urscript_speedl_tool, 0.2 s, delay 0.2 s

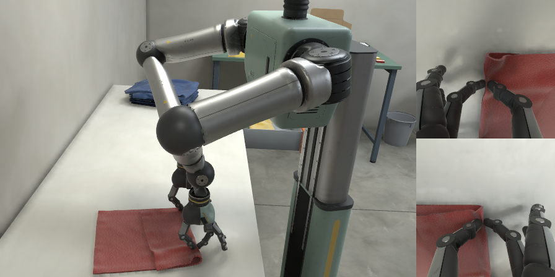R -40 796 1210, 0 100 1, 97 0 22, 1, tips 0 -15 143, 23 87 142, 0 3 146, -23 78 145. L 4 796 1012, -1 100 -1, -97 -1 -24, 0, tips 0 12 143, 23 -78 145, 0 -6 145, -23 -87 142. Base. Camera 1625, 2 41 91, 100 -5 0

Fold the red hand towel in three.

speedl(in_tool([0.000, 0.015, 0.003, 0.00, 0.00, 0.00]), a=5) # right
rq_move(255) # right
set_thumb([0.000, -0.032, 0.017]) # right
set_index([0.000, 0.005, -0.005]) # right
set_middle([0.000, 0.044, 0.042]) # right
set_ring([0.000, 0.023, -0.010]) # right
speedl(in_tool([0.000, -0.015, -0.002, 0.00, 0.00, 0.00]), a=5) # left
rq_move(255) # left
set_thumb([0.000, 0.033, 0.017]) # left
set_index([0.000, -0.025, -0.010]) # left
set_middle([0.000, -0.040, 0.034]) # left
set_ring([0.000, -0.010, -0.008]) # left
set_base([0.000, 0.000, 0.00])
